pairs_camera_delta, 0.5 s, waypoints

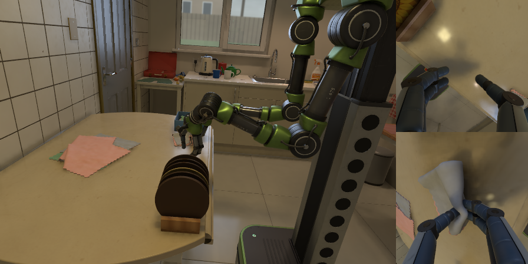R -24 21 1388, -52 81 28, 85 46 25, 0, tips 0 -9 145, 12 7 146, -12 8 146. L -37 73 1007, -16 88 46, -63 -44 64, 48, tips 0 34 146, 12 -32 147, -12 -32 147. Base. Camera 1342, 6 -93 -36

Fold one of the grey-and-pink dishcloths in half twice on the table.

R: position x=+10 y=+13 z=+6 rotation rx=-0.1 ry=+0.9 rz=+1.0 thumb thumb_x=+0 thumb_y=+26 thumb_z=-15 index index_x=+0 index_y=-20 index_z=-10 middle middle_x=+0 middle_y=-20 middle_z=-10 | L: position x=+0 y=+0 z=+0 rotation rx=+0.0 ry=+0.0 rz=-0.1 grip=-1 thumb thumb_x=+0 thumb_y=+1 thumb_z=+0 index index_x=+0 index_y=+0 index_z=+0 middle middle_x=+0 middle_y=+0 middle_z=+0 | base forward=+0 left=+0 turn_left=+0.0
